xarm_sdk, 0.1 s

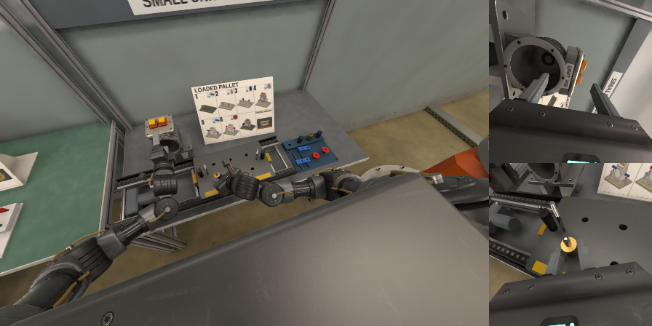R 462 -24 116, 68 38 -63, 49 -87 0, 25. L 646 157 211, 100 -1 1, -1 0 100, 81. Base. Camera 116 -23 738, 51 -18 -84, -34 -94 0
right.set_servo_cartesian([462.0, -24.2, 115.5, -179.9, -51.2, 29.4])
right.set_gripper_position(192)
left.set_servo_cartesian([646.4, 157.1, 210.9, 89.7, 0.0, 89.4])
left.set_gripper_position(626)
base.move(0.0, 0.0, 0.0)

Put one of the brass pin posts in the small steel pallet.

right.set_servo_cartesian([460.6, -25.7, 115.4, -180.3, -50.8, 29.7])
right.set_gripper_position(316)
left.set_servo_cartesian([645.9, 156.7, 211.3, 89.7, 0.0, 89.3])
base.move(0.2, 0.0, 0.0)
